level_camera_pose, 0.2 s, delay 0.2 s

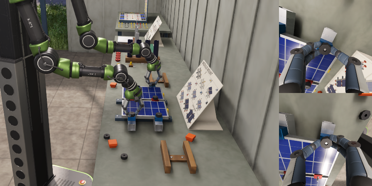R -2 744 1403, 0 100 0, -95 0 -31, 21, tips 0 -19 145, 12 18 146, -12 20 147. L 120 745 1834, 0 100 0, 94 0 34, 20, tips 0 19 145, 12 -19 147, -12 -17 146. Base. Camera 845, 2 41 91, 100 -5 0
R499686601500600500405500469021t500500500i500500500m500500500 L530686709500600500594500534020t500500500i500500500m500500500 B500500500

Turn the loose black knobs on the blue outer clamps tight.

R499686601500600500405500469006t500521491i500483493m500482493 L530686709500600500594500534006t500479491i500519493m500516494
